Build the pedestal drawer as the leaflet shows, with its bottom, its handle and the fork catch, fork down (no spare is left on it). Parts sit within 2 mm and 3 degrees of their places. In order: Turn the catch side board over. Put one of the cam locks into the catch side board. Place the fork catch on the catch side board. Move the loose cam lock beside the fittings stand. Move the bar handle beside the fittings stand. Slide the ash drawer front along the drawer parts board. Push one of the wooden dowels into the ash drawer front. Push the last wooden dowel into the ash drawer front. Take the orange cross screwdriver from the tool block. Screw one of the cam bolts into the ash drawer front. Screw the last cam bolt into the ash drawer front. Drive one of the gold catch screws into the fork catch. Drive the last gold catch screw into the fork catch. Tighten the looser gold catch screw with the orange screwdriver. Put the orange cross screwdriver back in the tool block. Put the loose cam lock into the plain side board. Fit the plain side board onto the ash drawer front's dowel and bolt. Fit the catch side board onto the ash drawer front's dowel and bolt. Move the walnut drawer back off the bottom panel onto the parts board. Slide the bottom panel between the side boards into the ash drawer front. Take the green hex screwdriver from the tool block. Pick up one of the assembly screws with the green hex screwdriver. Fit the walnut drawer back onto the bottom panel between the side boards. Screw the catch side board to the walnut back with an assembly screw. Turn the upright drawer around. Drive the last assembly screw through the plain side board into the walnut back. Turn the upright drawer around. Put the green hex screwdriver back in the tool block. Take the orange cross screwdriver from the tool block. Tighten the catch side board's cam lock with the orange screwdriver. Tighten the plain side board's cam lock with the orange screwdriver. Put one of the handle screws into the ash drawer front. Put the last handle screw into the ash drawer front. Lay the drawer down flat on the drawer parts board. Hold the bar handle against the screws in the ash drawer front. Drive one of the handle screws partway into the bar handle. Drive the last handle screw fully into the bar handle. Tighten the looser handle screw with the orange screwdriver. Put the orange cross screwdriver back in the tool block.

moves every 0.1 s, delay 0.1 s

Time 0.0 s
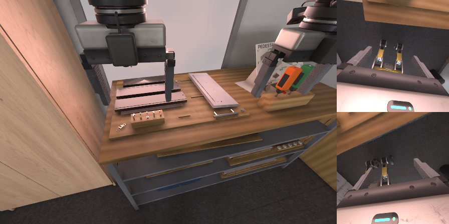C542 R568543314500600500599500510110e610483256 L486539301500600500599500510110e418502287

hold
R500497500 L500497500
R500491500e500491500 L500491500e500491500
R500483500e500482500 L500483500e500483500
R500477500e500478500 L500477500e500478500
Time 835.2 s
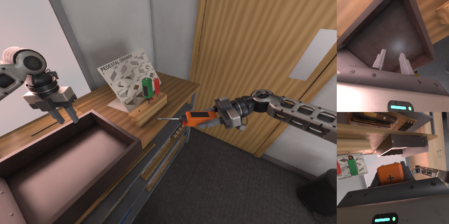C542 R528585332408540496505501400042e616553274 L410583330500600500600500508038e385547265

L496497497e497496497
L499499499e499498499
hold
hold
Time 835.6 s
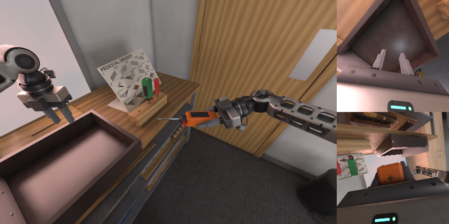C542 R528585332408540496505501400042e616554274 L409583329500600500600500505038e384545264

hold
B500500505
B500500514
B500500525
R499499500 L499500499 B500500536
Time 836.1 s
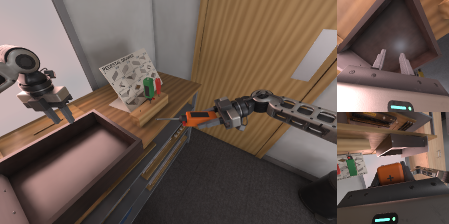C542 R528585332408540496505501400042e616554274 L409583329500600500600500505038e384545264

L498500499 B500500546
R499499500 B500500554
R499499500 L499500499 B500500561
R499499500 B500500567
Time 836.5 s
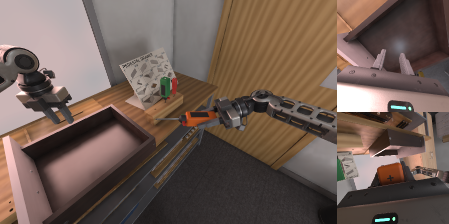C542 R528585332408540496505501400042e615554277 L409583329500600500600500505038e383545260

B500500572
B500500576
B500500578
B500500578
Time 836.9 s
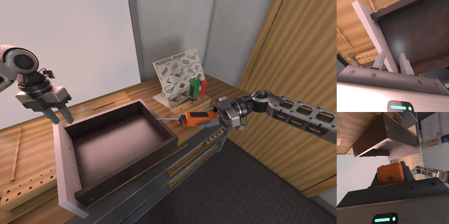C542 R527585333408540496505501400042e614554278 L409583329500600500600500505038e383545260

B500500576
B500500573
B500500569
B500500563
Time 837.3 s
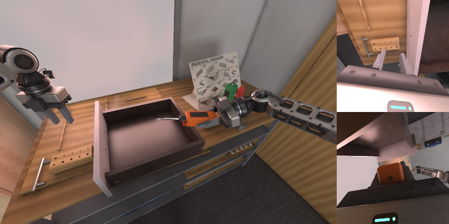C542 R527585333408540496505501400042e615554277 L409583329500600500600500505038e383545260

B500500556
B500500548
B500500539
L501500500 B500500529
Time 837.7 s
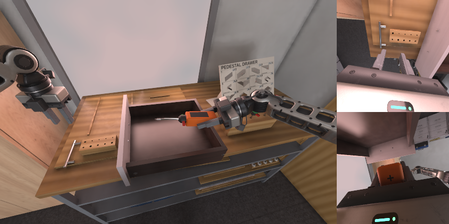C542 R527585333408540496505501400042e616554274 L409583329500600500600500505038e384545263

R501499500 B500500519
L501500501
R502499499 L501500501 B509500501
B523500500
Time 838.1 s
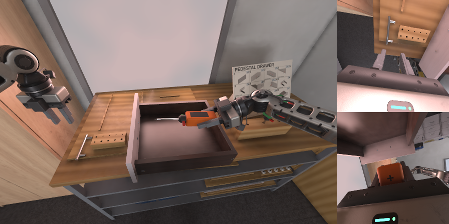C542 R527585333408540496505501400042e616554274 L409583329500600500600500505038e384545264

R500501503499500500500 B536500500
R499501503 B540500500
B533500500
B518500501
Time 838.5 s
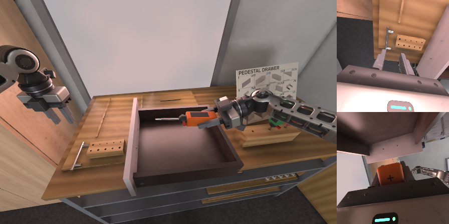C542 R528585332408540496505500400042e616553274 L409583329500600500600500505038e384545263

B504500507
B498500518
B498500526
R499500501 L499500500 B499500522
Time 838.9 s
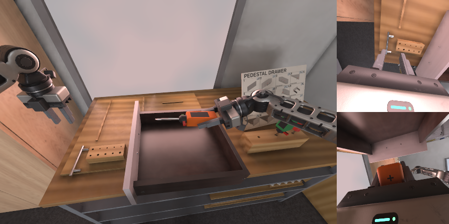C542 R528585332408540496505500400042e616553274 L409583329500600500600500505038e384545264

R500500501
hold
hold
hold
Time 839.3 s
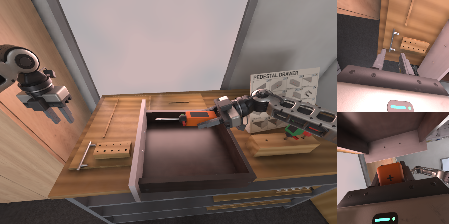C542 R528585332408540496505500400042e616553274 L409583329500600500600500505038e384545264

hold
L500500500
hold
hold
L499508499
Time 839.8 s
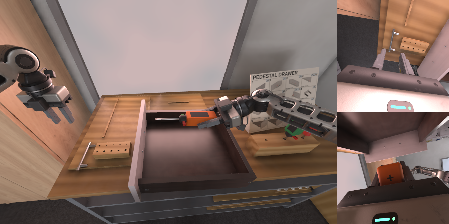C542 R528585332408540496505500400042e616554274 L409583329500600500600500505038e384545264

L499519499
L498534498
L497545498500499500500
L497549498
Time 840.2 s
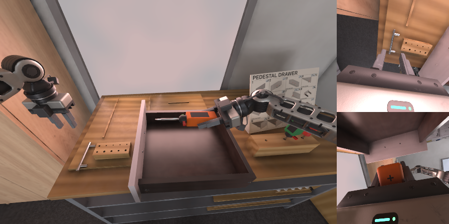C542 R528585332408540496505500400042e616553274 L409594329500600500600500505038e384550261

L497547498
L498537498
L499524498
L500511499
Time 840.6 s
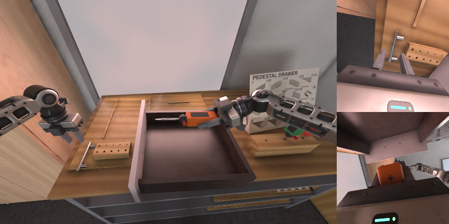C542 R528585332408540496505500400042e616553274 L408611328500600500600500506038e385555260

hold
hold
L500507499
L501516498500499499500
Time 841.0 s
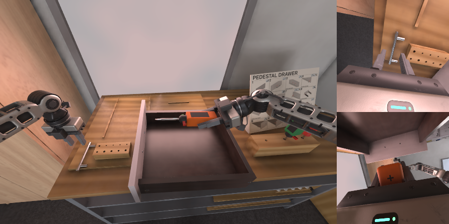C542 R528585332408540496505500400042e616553274 L407614328500600500600500506038e385556259

L502525498
L502531498500499500500
L502529499500499500500
L501522499
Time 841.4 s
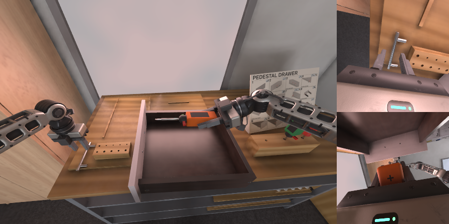C542 R528585332408540496505500400042e616554274 L408624327500600500600500507038e386560259

L500513500
L500507500
L500503500e500499501
Le499497501
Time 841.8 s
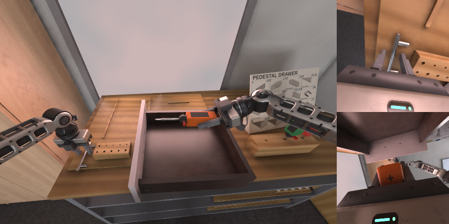C542 R528585332408540496505500400042e616553274 L408631327501600500600499508038e388562259

hold
hold
L500500500500500500462
hold
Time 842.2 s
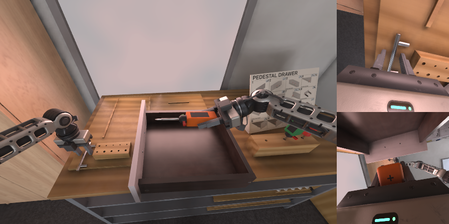C542 R528585332408540496505500400042e616554274 L408631327501600500600499508038e388562259

hold
hold
hold
hold
R499504497 L500493500
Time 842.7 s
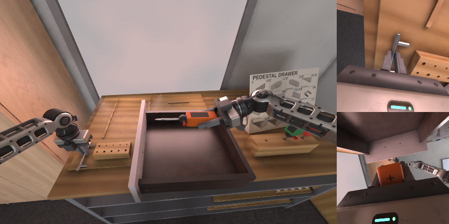C542 R528585332408540496505500400042e616554274 L408631327501600500600499508011e388562259

R498511494 L501484500
R496520488 L501471500
R493528484 L503461500
R492534481 L508456501
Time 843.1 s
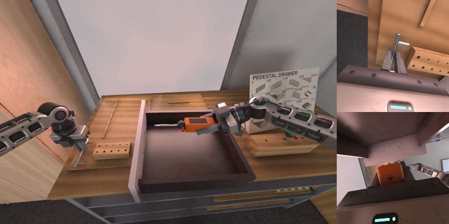C542 R526594328408540496505500400042e616556272 L409620327501600500600499508011e386558259

R491536480500499500500 L514455501
R491534480 L520458502
R493531482 L525463503
R495523487500500499500 L532474503500501500500
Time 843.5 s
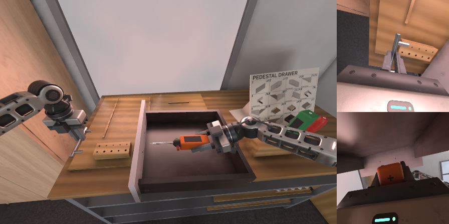C542 R522608320408540495506500400042e616561270 L416603328500600500600500508011e386554261

R497514492 L539484503e513499519
R498505496 L544493504e517501522
R500501499 L546498505500501499500
L546503505
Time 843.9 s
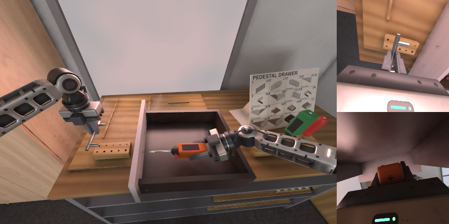C542 R521613317409541495506500400042e615564269 L433597329500600500600500507011e391554270

L544507505
L539514504
L534520503500501500500
L525522502
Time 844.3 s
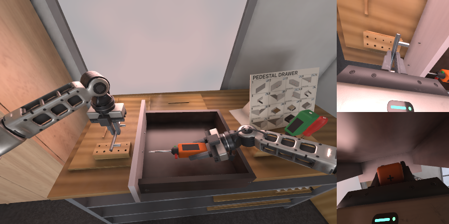C542 R521613317409541495506500400042e615564269 L452602331501600500600499506011e402557278

L517521501
L512518501
L509515500
L505512500
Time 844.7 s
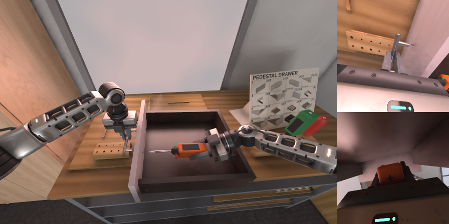C542 R521613317409541495506500400042e615564269 L459611332501600500600499506011e408562281

L503507500
L501503500
hold
hold
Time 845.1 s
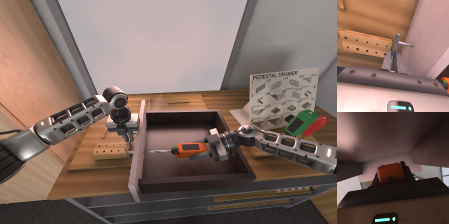C542 R521613317409541495506500400042e615564269 L460614332501600500600499506011e409564281

L500499500
hold
L502499500
L503499500
L503498500
L503498500
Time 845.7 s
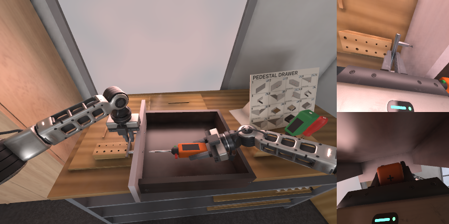C542 R521613317409541495506500400042e615564269 L461613332501600500600499506011e410564281

hold
L502500500
hold
L502500499
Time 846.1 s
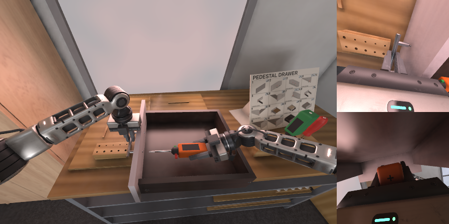C542 R521613317409541495506500400042e615564269 L462613332501600500600499506011e410564281

hold
L501499500
L501499500
L502500500
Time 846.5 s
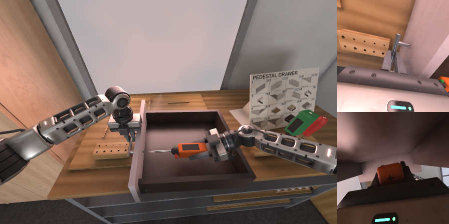C542 R521613317409541495506500400042e615564269 L463613332501600500600499506011e411564282

hold
L501500499
L502500500
hold
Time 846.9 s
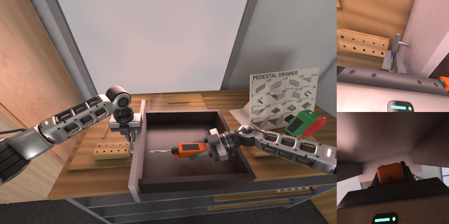C542 R521613317409541495506500400042e615564269 L463613332501600500600499506011e411564282

L502500500
hold
hold
R499501501
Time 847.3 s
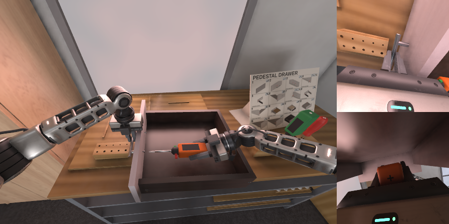C542 R521613317409541495506500400042e615564269 L464613332501600500600499506011e412564282

R497503503
R496506505500499501500
R495507506
R494506505
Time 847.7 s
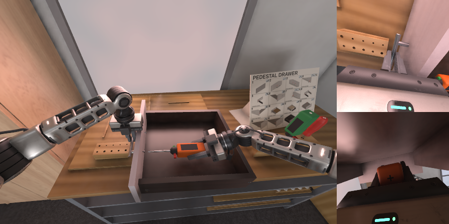C542 R520615319409540494506500400042e613565270 L464613332500600500600500506011e412564282

R494504503
R495501502
R497500501
R498499500
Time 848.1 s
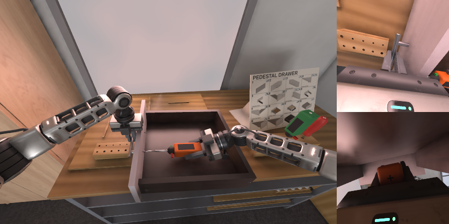C542 R517617320409541494506500400042e611568272 L464613332500600500600500506011e412564282

R498499500
hold
R499499499
hold
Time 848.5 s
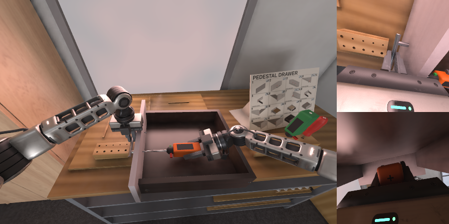C542 R517617320409540494506500400042e610568272 L464613332500600500600500506011e412564282

R499500500
hold
R499499500 L503499500
R498498499
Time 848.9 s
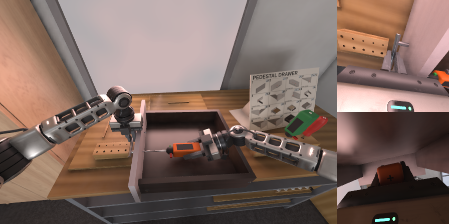C542 R516617320409540494506500400042e610568272 L463613332500600500600500506011e412564282

R497498499
R497498499
R497498499
R497498499
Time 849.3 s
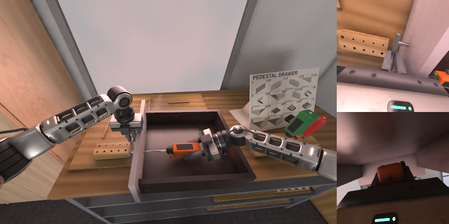C542 R516617320409541494506500400042e610568272 L463613332500600500600500505011e412564282

R496498498 L504499499499499498500
R495497498 L505499499
R495498498 L506499500
R495497498 L507499499500500498500
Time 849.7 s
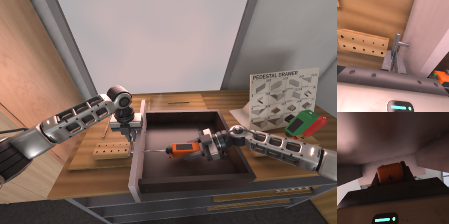C542 R516616320409541495506500400042e610568272 L463613332500600499600500505011e412564282

R495497498
R495497498
hold
hold
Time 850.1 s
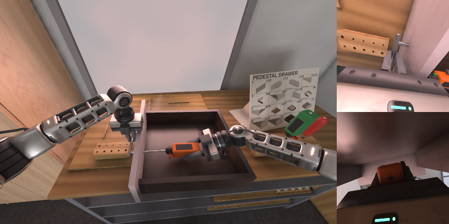C542 R516616320409542495506500400042e611567272 L463613332500600499600500505011e412564282

hold
R494498498
hold
hold
